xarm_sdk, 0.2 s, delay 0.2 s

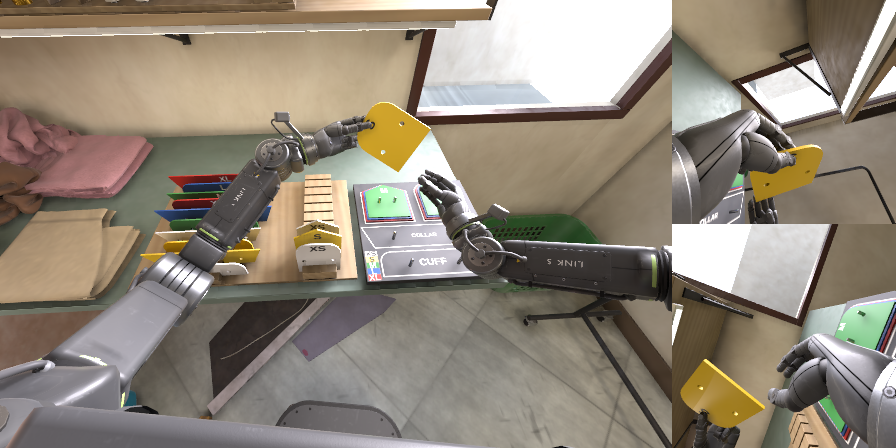R 575 -154 204, 54 80 27, 83 -46 -30, 24, tips 13 21 104, 18 57 105, 4 58 105, -10 58 102, -23 60 92. L 626 -20 291, -14 -93 35, -93 24 27, 0, tips 13 -35 105, 21 -45 105, 6 -45 105, -8 -36 47, -18 -35 42. Base. Head 4 51. Camera 130 5 582, 63 5 -78, 8 -100 0
right.set_servo_cartesian([574.7, -154.4, 204.4, -48.6, -66.0, -73.2])
right.set_gripper_position(248)
right.move_thumb(12.5, 21.3, 104.1)
right.move_index(17.6, 57.2, 105.0)
right.move_middle(3.6, 57.6, 105.2)
right.move_ring(-10.5, 58.2, 102.1)
right.move_little(-22.9, 59.9, 92.0)
left.set_servo_cartesian([626.4, -19.7, 290.9, 37.5, -64.1, 41.2])
left.set_gripper_position(0)
left.move_thumb(12.6, -35.0, 104.7)
left.move_index(20.5, -45.1, 104.7)
left.move_middle(5.9, -45.3, 105.2)
left.move_ring(-8.4, -36.0, 46.8)
left.move_little(-18.3, -34.9, 42.5)
base.move(0.0, 0.0, 0.0)
head.move(4.4, 51.0)

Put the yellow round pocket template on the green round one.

right.set_servo_cartesian([573.7, -144.9, 223.9, -6.7, -70.1, -105.7])
right.set_gripper_position(245)
right.move_thumb(12.6, 21.7, 104.1)
right.move_index(17.6, 56.8, 105.0)
right.move_little(-22.9, 60.0, 92.0)
left.set_servo_cartesian([626.4, -19.5, 291.1, 37.4, -64.0, 41.3])
left.move_thumb(18.8, -72.4, 80.1)
left.move_index(15.2, -27.7, 95.1)
left.move_middle(3.6, -26.9, 93.8)
left.move_ring(-8.5, -36.3, 46.8)
left.move_little(-18.0, -34.9, 42.4)
base.move(0.0, -0.1, 0.0)
head.move(4.5, 51.0)
